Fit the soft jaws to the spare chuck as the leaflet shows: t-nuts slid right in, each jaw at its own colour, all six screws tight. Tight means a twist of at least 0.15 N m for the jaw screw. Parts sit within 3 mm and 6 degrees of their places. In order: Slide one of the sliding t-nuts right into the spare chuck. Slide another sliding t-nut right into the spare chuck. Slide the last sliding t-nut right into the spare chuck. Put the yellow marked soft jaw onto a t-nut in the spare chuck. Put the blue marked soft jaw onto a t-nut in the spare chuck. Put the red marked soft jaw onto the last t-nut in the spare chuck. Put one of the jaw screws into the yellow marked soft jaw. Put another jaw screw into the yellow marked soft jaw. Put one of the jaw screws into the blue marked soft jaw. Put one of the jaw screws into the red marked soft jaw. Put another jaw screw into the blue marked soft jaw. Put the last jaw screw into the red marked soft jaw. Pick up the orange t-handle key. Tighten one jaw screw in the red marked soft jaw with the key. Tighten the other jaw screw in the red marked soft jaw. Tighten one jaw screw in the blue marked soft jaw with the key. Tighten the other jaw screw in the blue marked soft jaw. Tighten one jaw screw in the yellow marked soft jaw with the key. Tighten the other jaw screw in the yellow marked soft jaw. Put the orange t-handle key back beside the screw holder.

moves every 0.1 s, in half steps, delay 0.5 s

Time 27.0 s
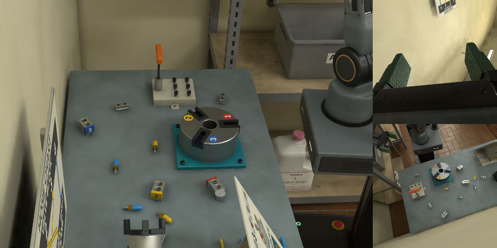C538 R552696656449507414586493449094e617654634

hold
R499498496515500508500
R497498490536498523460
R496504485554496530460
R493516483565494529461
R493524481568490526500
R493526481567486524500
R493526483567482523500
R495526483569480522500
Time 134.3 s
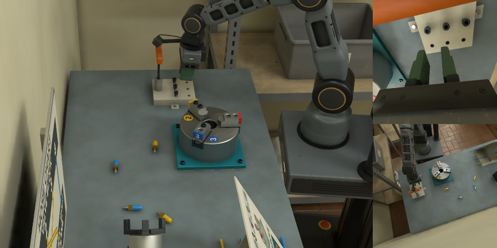C538 R507770646495600499491500600023e580682625

hold
R499510498
R499520498
R498520501
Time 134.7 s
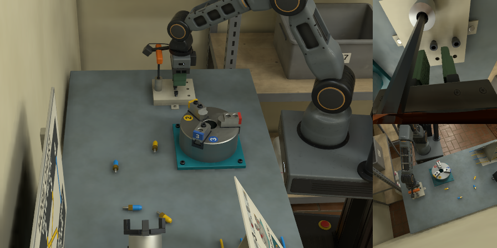C538 R505777649500600499490501599023e575685627

R500514500
R500506500
hold
hold
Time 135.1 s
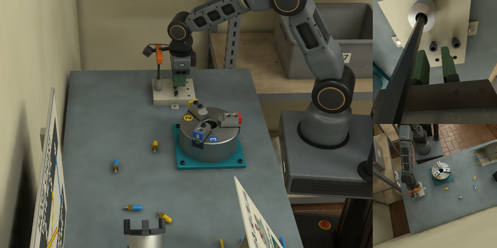C538 R505778649500600499490501600023e575685627

R500500500500500500477
hold
hold
hold
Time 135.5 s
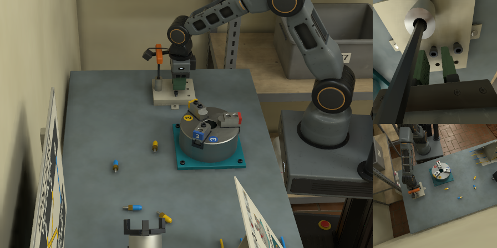C538 R504781649500600499490501600023e573686628

hold
hold
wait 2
R500492500
R500484500
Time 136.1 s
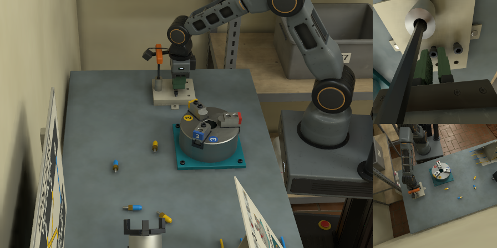C538 R504781649500600499490501600012e573686628

R500474500
R502468499
R517456493502490506500
R535446485504480513500
R564448469509474522500
R585460456511472528500
R591468444510470526500
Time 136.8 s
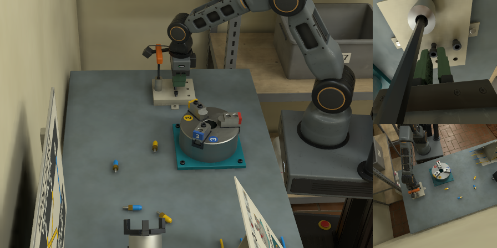C538 R504778649500600499490501600012e575685627

R585470437508468518500
R567474439507470508500
R551478444503474501500
R539482450501478497500
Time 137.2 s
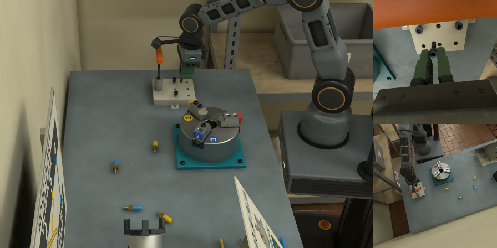C538 R514767644488599503476494597012e596675620

R531484452501480496500
R534478437501476491500
R541474418500470487500
R539470399500466481500
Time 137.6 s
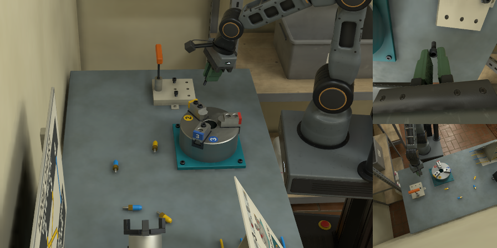C538 R530760632474597505457484589012e618673614

R531470393501466477500
R522474397502468472500
R515482409500474475500
R506500435498480482500
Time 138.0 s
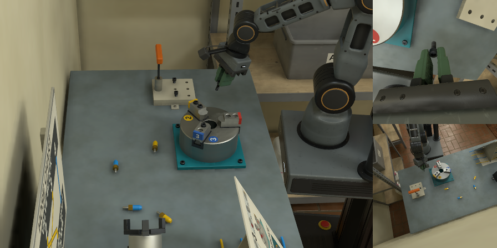C538 R537757622477597503444484582012e626673614

R502516461498486488500
R501514483498492494500
hold
R500500500500500500500
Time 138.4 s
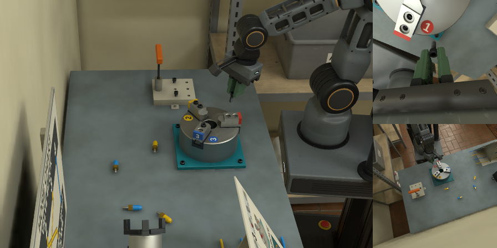C538 R544751601491600501425493565012e627674617

hold
hold
R500502500
R500504500
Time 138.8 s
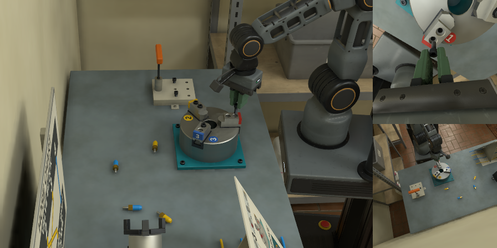C538 R545752591501600499417501556012e621673617

R500506500
R500506500
R500508500
R500510500
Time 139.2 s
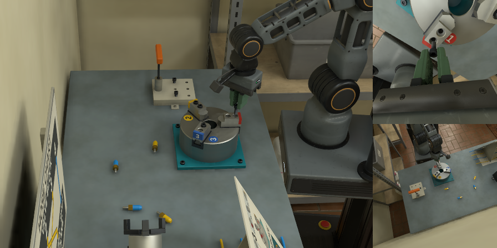C538 R545752591501600500417501556012e620673617

R500510500
R500510500
R500510500
R500510500
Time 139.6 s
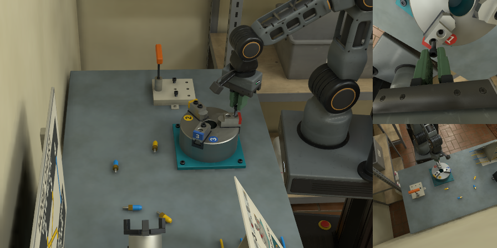C538 R545754591501600500417501557012e620673616

R500510500
R500510500
R500510500
R500510500
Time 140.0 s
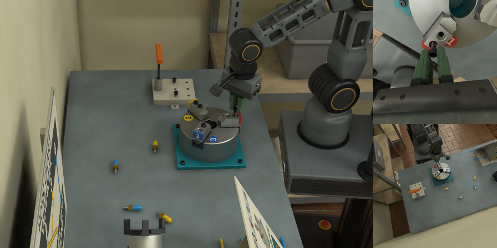C538 R545756591501600500418501557012e619673616

R500510500
R500510500
hold
hold
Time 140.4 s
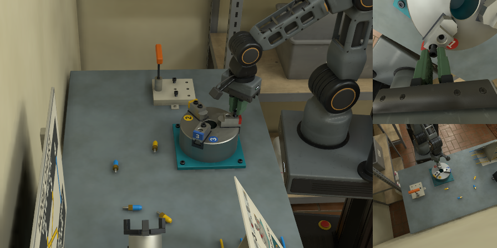C538 R545758591501600500418501557012e618673616

hold
R500500500500500500510
R500500500500500500504
R500498500500500500508
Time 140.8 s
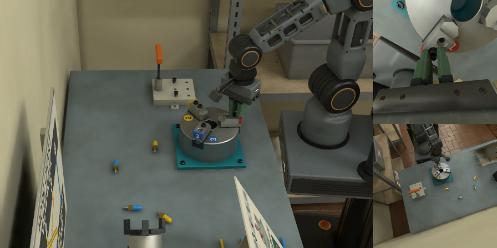C538 R545760591501600500418501557012e617673615

hold
R498494501
R500486500
R492480513499506504506
R476482535498518513500
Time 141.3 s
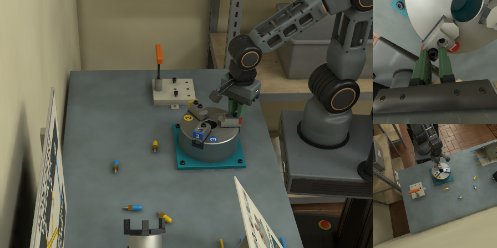C538 R545760591501600500418501557020e617673615

R457494562497528522500
R443512583496530528500
R437522593498530528500
R437524593499532523500
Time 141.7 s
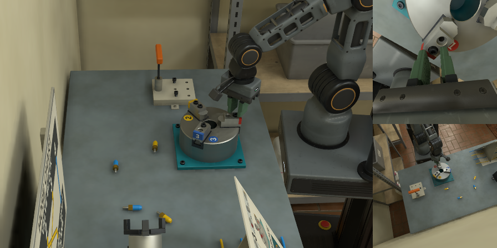C538 R545758592500600500418500558022e619673616

R443524585500530519500
R454520573500524513500
R463514560501520508500
R468512550499518504500
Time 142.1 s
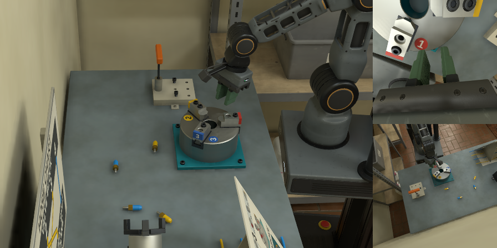C538 R534759607482598499433489574022e619673615

R465516555499520503500
R456520573497526499500
R446524589495532491500
R444528595492534482500
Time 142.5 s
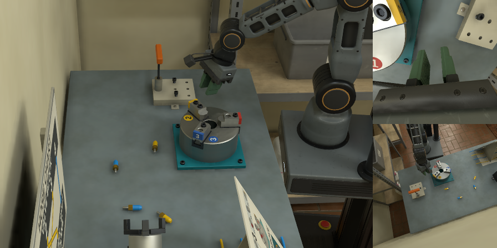C538 R524763623473596502449484585022e611673615

R448528592490532474500
R453528584490530470500
R464528566491524471500
R476532543496518480500
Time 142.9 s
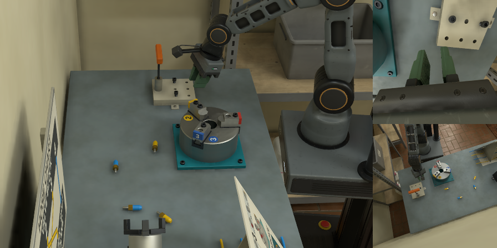C538 R515767638475597504466487593022e598674619

R488528523499512490500
hold
R499502503500502500500
hold
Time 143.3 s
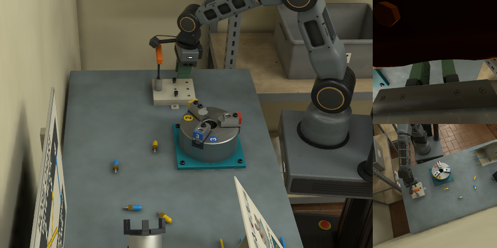C538 R506772653493600501483498599022e582681626

hold
R499512498
R501520497
R499520498
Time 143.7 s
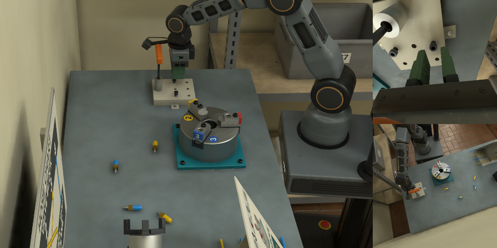C538 R503777658500600499490501600022e573686631

R500514500
hold
hold
hold
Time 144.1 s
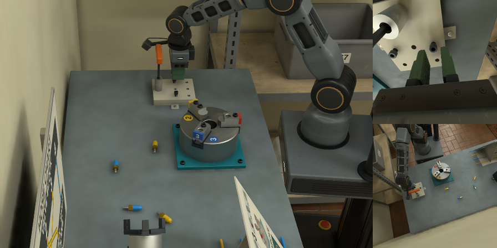C538 R503778658500600499490501600022e573687631

R500500500500500500478
hold
hold
hold
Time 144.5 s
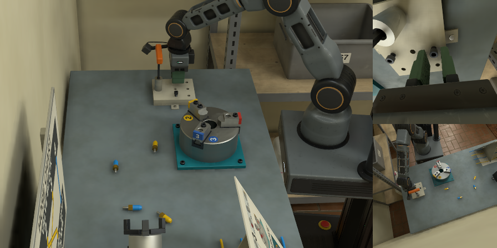C538 R503781658500600499490501600022e572688631

hold
hold
hold
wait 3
R500492500
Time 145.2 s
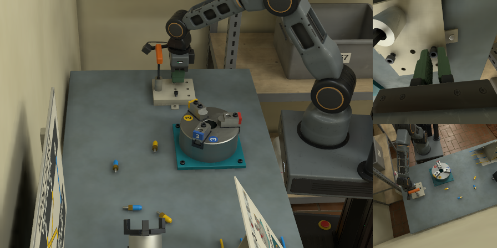C538 R503781658500600499490501600012e572688631

R500484500
R500474500
R502466499500498500500
R509448489501490504500
R519432473503482510500
R535424451506476519500
R547426430508474525500
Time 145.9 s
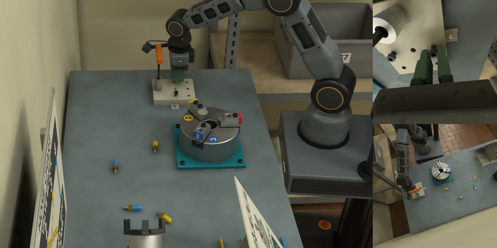C538 R503779658500600499490501600012e573687631

R554430418508472525500
R551436410507470523500
R545450406505468517500
R539466404506466511500
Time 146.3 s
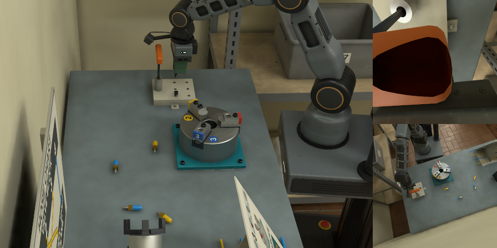C538 R505769655497600501483499599012e579682628

R527480414504470505500
R519490427501474502500
R512498433499476498500
R511500429501476496500
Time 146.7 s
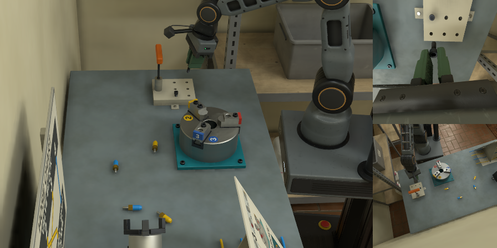C538 R516754639478597504465488593012e603673618

R511500408502470493500
R506500389503464489500
R497502379504462480500
R489502380507462475500
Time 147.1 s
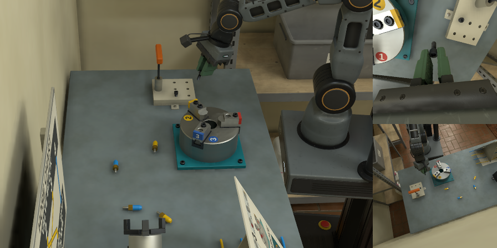C538 R522748621472596502447483583012e616673615

R483504388506466473500
R482506405504470473500
R486518435502476480500
R490526463501484489500
